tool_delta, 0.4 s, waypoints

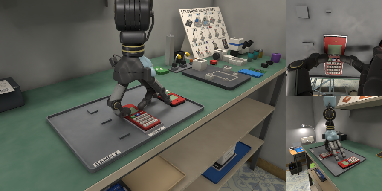R -26 321 541, 0 100 0, 75 0 66, 30, tips 0 -28 157, 30 118 162, 0 26 159, -30 118 163. Camera 345, 0 44 90, 100 0 0

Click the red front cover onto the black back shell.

R500500464500500500523t500489506i500506495m500512506r500507494
